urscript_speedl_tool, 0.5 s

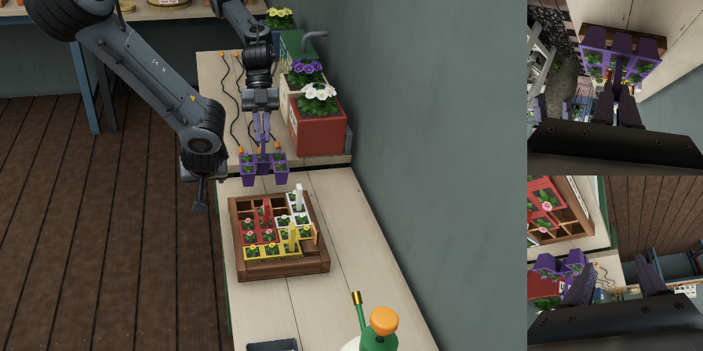R -134 685 893, -9 77 63, -99 0 -15, 60. L -4 684 1058, 6 74 -67, 100 0 9, 11. Camera 1669, 0 61 80, 100 0 0

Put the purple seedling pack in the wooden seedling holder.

speedl(in_tool([0.000, 0.000, 0.000, 0.00, 0.00, 0.00]), a=5) # right
rq_move(92) # right
speedl(in_tool([-0.110, -0.021, 0.099, -0.06, 0.01, -0.06]), a=5) # left
rq_move(226) # left
